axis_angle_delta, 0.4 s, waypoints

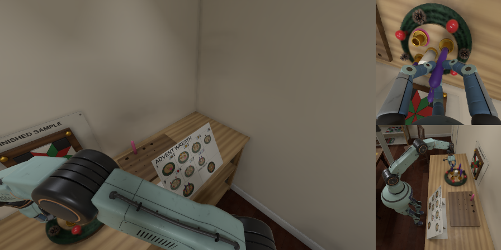R 584 326 168, 17 -17 -97, 28 95 -12, 15, tips 0 -14 146, 15 9 146, -14 8 146. Base. Camera 30 148 782, 56 -57 -60, -71 -70 0

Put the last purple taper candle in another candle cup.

position: 0.0 0.0 -1.0; rotation: 0.46 -0.89 0.03 0.1; gripper: 0.0; thumb: 0.0 1.2 -0.6; index: -1.6 -0.7 -0.8; middle: 1.5 -0.8 -0.8
base: 0.0 0.0 0.0
